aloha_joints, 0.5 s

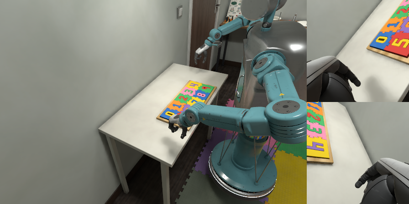R joints 72 98 -83 124 81 -33 0, 407 -384 106, 0 0 -100, 88 47 0, 26, tips 15 18 125, 15 76 125, 6 43 74. L joints 49 97 -61 124 81 -31 1, 412 379 108, 0 1 -100, -88 48 0, 25, tips 16 -19 124, 15 -75 126, 6 -43 74. Torso joints 235. Base. Camera 285 982 766, 29 -74 -61, -95 -31 -7
[0.857, 1.698, -1.069, 2.156, 1.409, -0.541, 0.020, 0.26, 0.016, -0.019, 0.124, 0.015, -0.075, 0.126, 0.006, -0.043, 0.074, 1.260, 1.703, -1.453, 2.158, 1.411, -0.575, -0.002, 0.27, 0.015, 0.018, 0.125, 0.015, 0.076, 0.125, 0.006, 0.043, 0.074, 0.235, 0.000, 0.000, 0.000]

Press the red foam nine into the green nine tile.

done
